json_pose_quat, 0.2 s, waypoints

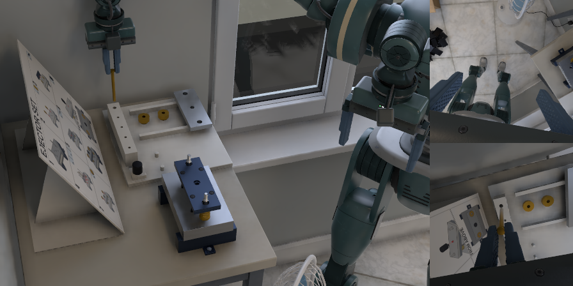R 210 -747 176, 1 1 -100, -76 65 -1, 11. L 385 -35 389, 0 0 -100, 0 -100 0, 110. Base. Camera 1318 185 1171, -66 -38 -65, -53 85 4
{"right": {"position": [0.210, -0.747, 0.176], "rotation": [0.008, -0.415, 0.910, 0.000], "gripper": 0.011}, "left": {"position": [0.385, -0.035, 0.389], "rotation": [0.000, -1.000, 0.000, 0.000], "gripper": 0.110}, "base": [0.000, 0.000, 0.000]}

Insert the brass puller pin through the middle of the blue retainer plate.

{"right": {"position": [0.222, -0.721, 0.214], "rotation": [0.008, -0.416, 0.910, 0.001], "gripper": 0.000}, "left": {"position": [0.386, -0.035, 0.389]}}
